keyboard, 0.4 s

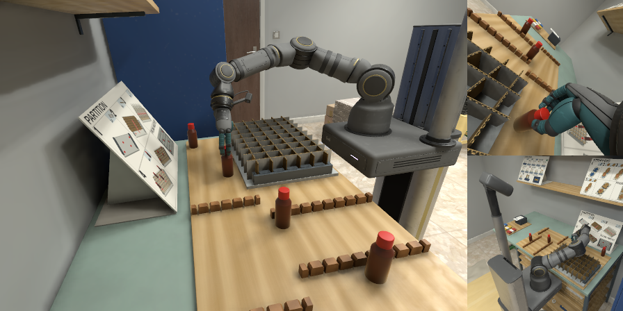R -34 309 672, 0 100 0, -7 0 -100, 22, tips 14 22 104, 18 56 105, 3 56 105. Base. Camera 402, -2 44 90, 100 5 0

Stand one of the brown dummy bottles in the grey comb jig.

> x20 thumb 0 8 -1 index 0 -5 -1 middle 1 -5 -1
